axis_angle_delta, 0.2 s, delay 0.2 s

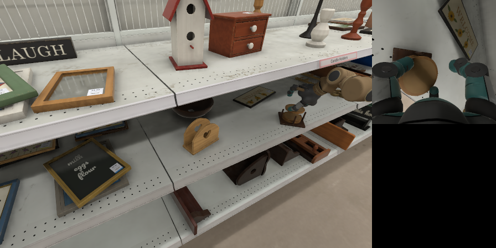R 697 -223 715, 63 1 -78, 40 -86 31, 77, tips 0 -52 119, 36 21 118, -46 27 120. Camera 223 638 1169, 72 -37 -58, -46 -89 0

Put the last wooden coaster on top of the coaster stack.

position: -0.1 -0.4 -0.1; rotation: -0.84 -0.01 -0.55 0.2; gripper: 5.9; thumb: 0.0 1.2 -0.2; index: -0.5 -0.3 -0.1; middle: 1.6 -0.9 -0.3
